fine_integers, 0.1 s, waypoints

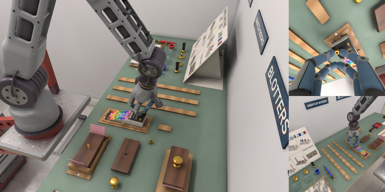R 650 155 910, -22 16 -96, -56 -83 0, 8, tips 18 -11 146, 18 13 146, -18 6 143, -18 -5 143. Base. Camera 845 -433 1498, -22 73 -65, 96 29 0
65002,15469,91007,-28980,8863,3990,810,1829,-1148,14581,1842,1263,14596,-1842,620,14323,-1842,-469,14348,0,0,0

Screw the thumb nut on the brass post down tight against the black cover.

65526,15915,91067,-25876,14649,3633,0,1835,232,13901,1842,-834,13599,-1842,-757,13614,-1842,927,13634,1,59,0
